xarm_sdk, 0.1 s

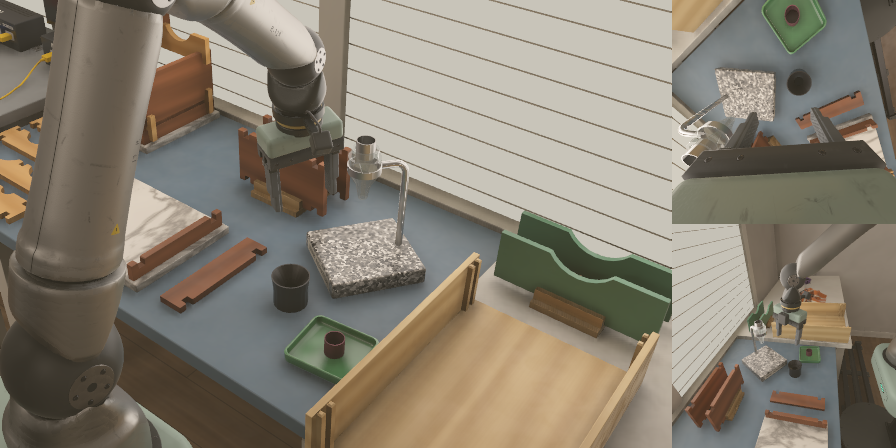R 492 57 953, 11 1 -99, -89 44 -10, 75. Camera -256 -542 1583, 66 48 -58, 60 -80 4
arm.set_servo_cartesian([492.1, 57.2, 953.4, -174.4, 3.3, -116.0])
arm.set_gripper_position(583)

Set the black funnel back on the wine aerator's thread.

arm.set_servo_cartesian([483.4, 58.2, 917.0, -176.1, 1.1, -103.6])
arm.set_gripper_position(614)
